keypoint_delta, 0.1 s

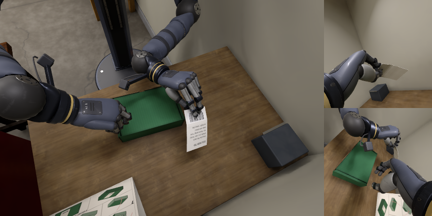R -113 452 150, 5 100 -6, 98 -3 21, 29, tips 15 25 125, 24 69 125, 6 69 125, -10 40 66, -22 39 60. L 110 419 173, 60 41 -69, -39 90 19, 0, tips 15 -39 123, 24 -50 125, 7 -49 125, -10 -42 56, -22 -42 51. Base. Camera 631, 4 92 39, 100 -5 0

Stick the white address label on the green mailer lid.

R500500500496500500505500502t500500500r500500500l500500500 L454502512499498498498497497t501490496i498506498m499505497r500500500l500500500 B500500500
